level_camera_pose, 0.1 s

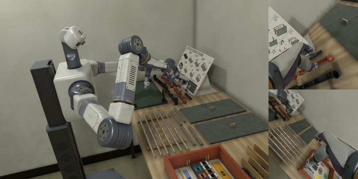R 58 388 875, 5 100 4, 87 -6 48, 96, tips 15 -12 123, 21 106 124, 4 106 125, -13 107 122, -28 104 102. L 269 695 1393, -5 100 5, -98 -4 -21, 25, tips 15 -27 125, 24 -67 126, 7 -67 125, -10 -40 66, -21 -39 60. Base. Camera 1572, -5 42 90, 99 11 0
R515597469505600504587494548096t500500500i500500500m500500500r500500500l500500500 L567674598495600505402496479025t500500500i500500500m500500500r500500500l500500500 B500500500

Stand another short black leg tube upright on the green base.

L576679599498600507402499479025t500501500
